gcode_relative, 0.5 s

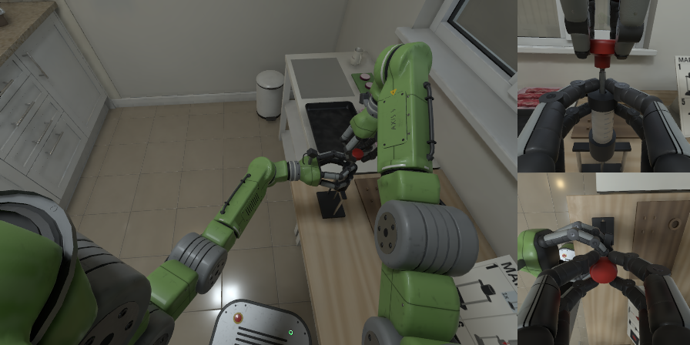R 562 -155 308, 0 -1 -100, 30 -95 1, 10, tips 19 -12 146, 18 13 145, -18 14 146, -18 -14 146. L 558 -152 242, 28 -96 0, -96 -28 0, 3, tips 18 7 147, 18 -12 146, -18 -22 146, -18 21 146. Base. Camera 103 16 811, 55 13 -82, 22 -97 0

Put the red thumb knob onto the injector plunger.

T1 G91 G1 X0.0 Y0.4 Z-5.1 A0.0 B0.1 C-17.4 S0.0
T2 G91 G1 X0.0 Y0.0 Z0.0 A0.0 B0.0 C0.0 S0.0
T2 M100 (thumb) 0.1 -4.2 -2.3
T2 M100 (index) 0.0 6.3 -2.9
T2 M100 (middle) 0.0 7.2 -2.7
T2 M100 (ring) 0.0 -6.4 -1.8
